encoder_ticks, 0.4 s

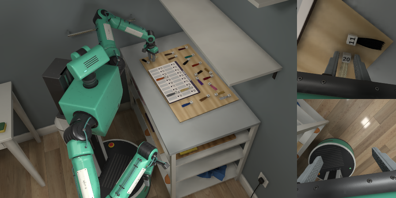R joints 47 51 -42 132 77 -115 67, 425 -253 104, 1 -1 -100, -1 -100 1, 110. L joints 60 127 -96 108 100 -56 -140, 152 721 27, 1 0 -100, -89 45 -1, 32. Torso joints 547. Base. Camera 689 -875 1389, -24 64 -73, 96 28 -7
2578,2631,1574,3548,2921,734,2808,110,2736,3498,955,3278,3181,1410,454,32,547,0,0,2048

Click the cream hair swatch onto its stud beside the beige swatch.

2578,2631,1574,3548,2921,734,2808,110,2735,3494,951,3277,3176,1414,456,0,547,0,0,2048
